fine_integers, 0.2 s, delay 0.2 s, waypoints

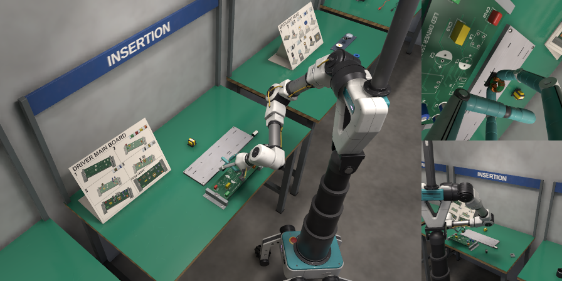R 463 -173 93, 48 -43 -76, 58 -50 65, 43, tips 0 53 154, 14 7 202, -13 7 202. Base. Camera 578 1031 1513, -3 -70 -71, -100 4 0
46285,-17318,9345,22480,10291,3649,4302,0,5325,15432,1443,688,20208,-1291,657,20196,0,0,0

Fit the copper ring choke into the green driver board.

47411,-13354,5189,22328,10645,3868,2787,0,5334,15419,771,518,20020,-688,552,20037,-24,63,0
